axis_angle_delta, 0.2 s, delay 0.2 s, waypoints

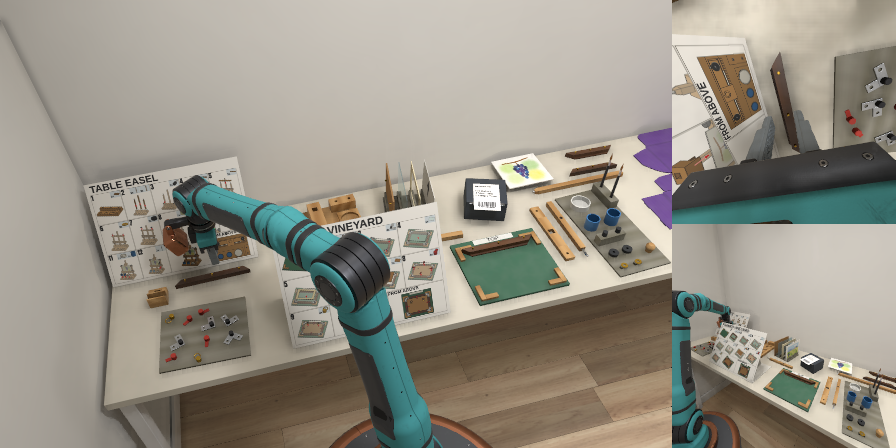R 637 393 869, 1 -1 -100, -100 -5 -1, 28. Base. Camera -472 205 2008, 70 -10 -70, -20 -98 -6

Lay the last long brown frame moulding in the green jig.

position: -0.1 2.3 -3.3; rotation: 0.81 0.32 0.50 0.5
